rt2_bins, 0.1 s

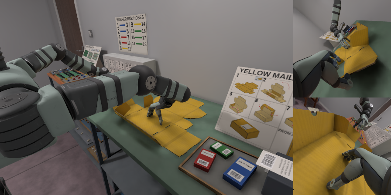R 561 -38 864, -13 6 -99, 9 99 5, 81, tips 11 -11 102, 18 89 104, 3 89 106, -11 90 102. L 549 230 913, 4 -33 -94, -29 90 -33, 28, tips 14 -12 90, 13 -69 91, 5 -37 62, -9 -34 55. Base. Camera 79 -574 1317, 58 70 -41, 75 -66 -6

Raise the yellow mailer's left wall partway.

0 128 128 128 128 128 128 28 129 128 128 128 128 128 128 128 128 128 128 128 128 128 128 128 128 128 164 127 129 128 128 128 128 128 128 128 128 128 128 128 128 128
